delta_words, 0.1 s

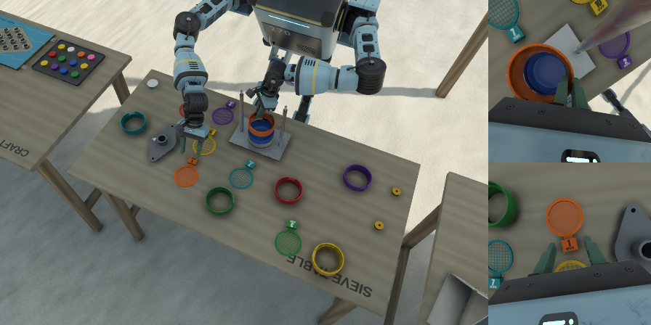R -198 1180 768, -16 88 -44, -94 -1 33, 53. L 63 1126 916, -26 96 -7, -27 -1 96, 9. Base. Camera 1241, 0 85 52, 100 -1 0

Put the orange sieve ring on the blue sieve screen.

R right 2 down 4 tipaway 0 L down 2 tipaway 0 close 9
